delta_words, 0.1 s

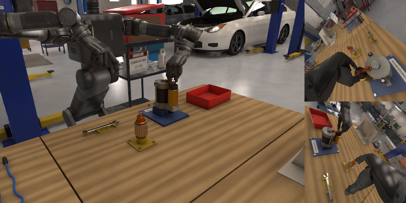R -198 231 872, 0 100 0, 97 0 -23, 94, tips 15 -8 124, 24 101 126, 7 102 125, -10 40 66, -21 39 59. L 92 312 989, 0 100 0, 69 0 72, 10, tips 14 -29 124, 15 -65 126, 6 -43 74, -10 -40 66, -21 -39 59. Base. Camera 1312, -1 39 92, 100 2 0

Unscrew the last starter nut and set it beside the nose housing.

R right 0 open 1t500500500i500500500m500500500r500500500l500500500 L down 1 near 1 cw 27 close 4t501496500i500504500m500500500r500500500l500500500 B500500500
